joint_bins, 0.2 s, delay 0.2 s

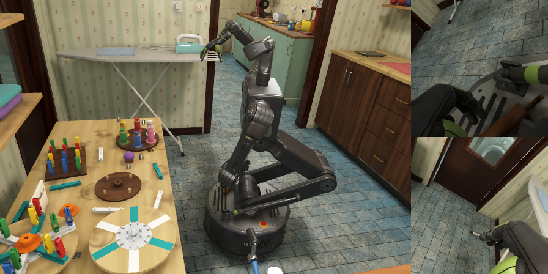R joints 45 111 3 114 113 -92 24, 285 -401 987, 0 0 -100, 100 0 0, 96, tips 15 -12 123, 21 106 124, 4 106 125, -13 107 122, -28 104 102. L joints 21 10 -115 87 -18 -65 89, 122 -62 290, -8 5 -100, -83 55 10, 41, tips 15 -19 124, 23 -74 125, 6 -74 125, -10 -40 66, -22 -39 60. Torso joints 151. Base. Camera 231 1383 1437, 3 -87 -49, -100 -6 5

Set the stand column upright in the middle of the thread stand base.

128 128 128 128 128 128 128 255 128 128 128 128 128 128 128 128 128 128 128 128 128 128 128 126 126 128 120 126 133 130 108 128 128 128 128 128 128 128 128 128 128 128 128 128 128 128 128 128 128 128
